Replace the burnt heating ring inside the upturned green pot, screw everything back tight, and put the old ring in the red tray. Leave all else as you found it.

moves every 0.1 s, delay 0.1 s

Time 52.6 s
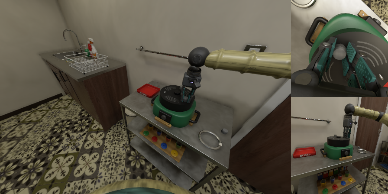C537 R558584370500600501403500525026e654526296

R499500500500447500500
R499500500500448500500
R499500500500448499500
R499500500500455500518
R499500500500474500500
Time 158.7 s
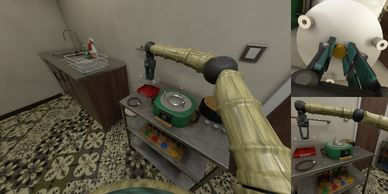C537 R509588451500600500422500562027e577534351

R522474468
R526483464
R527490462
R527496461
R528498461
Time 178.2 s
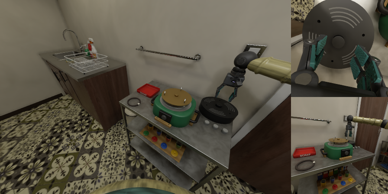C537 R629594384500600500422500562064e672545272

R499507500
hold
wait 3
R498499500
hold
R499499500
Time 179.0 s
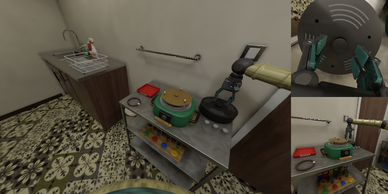C537 R630600384500600500422500562064e673547272

hold
hold
R499511500
R500522499
R500523499
R500516500500500500460
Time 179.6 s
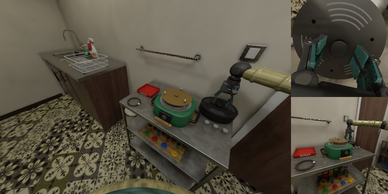C537 R630606384500600500422500562064e673548272

R499508500500500500460
R499502500500500500460
R500499500500500500460
hold
hold
hold
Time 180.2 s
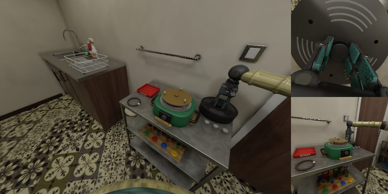C537 R630609384500600500422500562037e674550272

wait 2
R499485500
R499468500
R499451499
R497440499e496485501
R492435500e493481505
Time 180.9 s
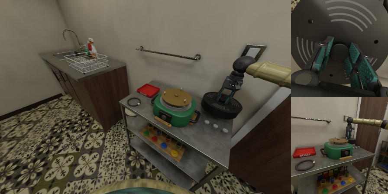C537 R630594384500600500422500562037e673546272

R484438501
R469444502
R456454503
R445470504
R440484504
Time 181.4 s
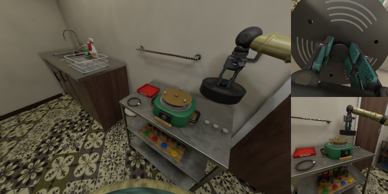C537 R615565385500600500422500562037e667533278

R436493503
R435497503e479487528
R435499504
R435500504
R435501504
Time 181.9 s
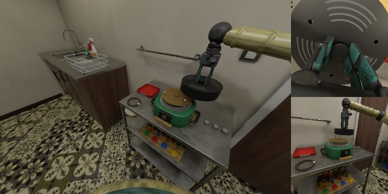C537 R580563387501600500422501562037e655524292

R436504503
R446519503
R458534502
R478538502
R492532501
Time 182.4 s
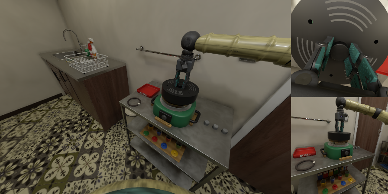C537 R552573389501600499422501562037e642519307

R499518499
R500506499
R500499500
hold
hold
hold
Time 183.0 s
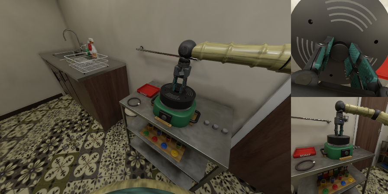C537 R551580389500600500422500562037e642522309

R500499500
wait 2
R500499499
hold
R500501499
R499503500
R499505500
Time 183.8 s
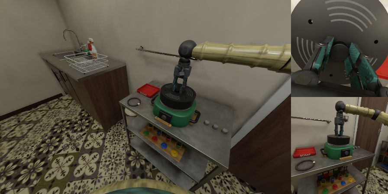C537 R552581389500600500422500562037e642523309

R500507500
R500509499
R500509499
R499505500
hold
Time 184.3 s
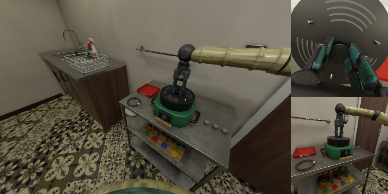C537 R552585389500600500422500562037e643524310

hold
hold
R500500500500500500523
hold
hold
hold
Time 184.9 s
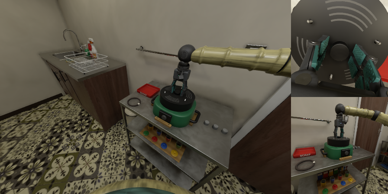C537 R552585389500600500421500562061e643524310

R500497499500501500500
R503481497500506500500e502494494
R511466492501514500484e505488486
R528473480501524499500e519491471
R545490468500533500500
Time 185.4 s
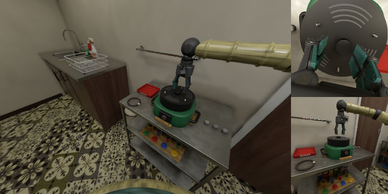C537 R555576386500600501432499573057e644522306

R554500464499538500500
R554502463499538500500
R552507463500538500500
R551516464500539500500
R546531469499539500500
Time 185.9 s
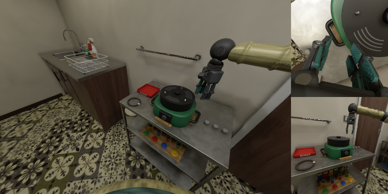C537 R583577367500600501495499600044e663525280

R537544476499538499500
R525555483499539499500e517528478
R515558489499538500500e512527489
R507555495499538500500
R502545499500536499500
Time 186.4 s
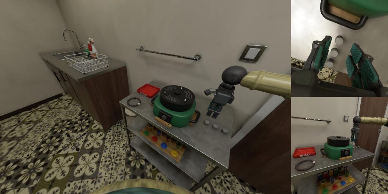C537 R599604357500600500563500578044e674539263

R499525500500523499500
R499507499
hold
hold
hold
